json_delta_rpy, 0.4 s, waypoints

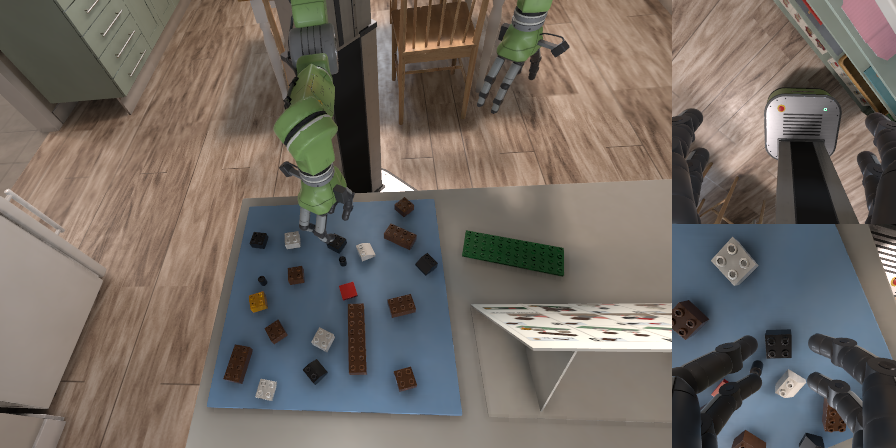R 314 -404 949, 0 1 -100, -24 97 1, 40, tips 18 -28 146, 18 28 147, -18 28 147, -18 -28 147. L 370 118 987, 0 0 -100, 0 -100 0, 126, tips 18 74 147, 18 -74 147, -18 -74 147, -18 74 147. Base. Camera 682 -622 1565, -48 30 -83, 68 72 -13

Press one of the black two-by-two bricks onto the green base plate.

{"right": {"position": {"x": 6.8, "y": -4.5, "z": 0.0}, "rotation": {"roll": 0.0, "pitch": 0.1, "yaw": -6.6}, "thumb": {"thumb_x": 0.0, "thumb_y": 0.1, "thumb_z": 0.0}, "index": {"index_x": 0.0, "index_y": 0.3, "index_z": 0.1}, "middle": {"middle_x": 0.0, "middle_y": 0.3, "middle_z": 0.1}, "ring": {"ring_x": 0.0, "ring_y": -0.2, "ring_z": 0.1}}, "left": {"position": {"x": 0.3, "y": 0.0, "z": -0.1}}, "base": {"forward": 0.2, "left": 0.2, "turn_left": 0.0}}
